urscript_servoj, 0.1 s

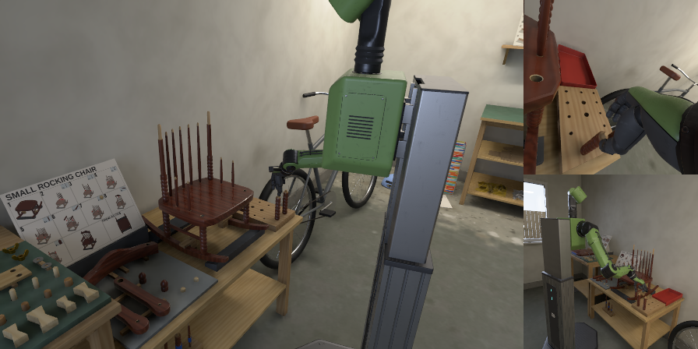R joints -16 42 100 -67 76, 379 -476 152, 4 -6 -100, 53 -84 7, 42, tips 15 18 125, 24 76 126, 6 76 125, -10 41 66. Torso joints 764. Base. Camera 17 917 838, 27 -88 -39, -95 -31 3
servoj([-0.2857, 0.7309, 1.7463, -1.1679, 1.3284])
rq_move(143)
set_thumb([0.015, 0.018, 0.125])
set_index([0.024, 0.076, 0.126])
set_middle([0.006, 0.076, 0.125])
set_ring([-0.010, 0.041, 0.066])
set_torso([0.764])
set_base([0.000, 0.000, 0.0000])

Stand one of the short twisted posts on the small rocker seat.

servoj([-0.3163, 0.7030, 1.6257, -0.9318, 1.2279])
rq_move(142)
set_ring([-0.010, 0.041, 0.065])
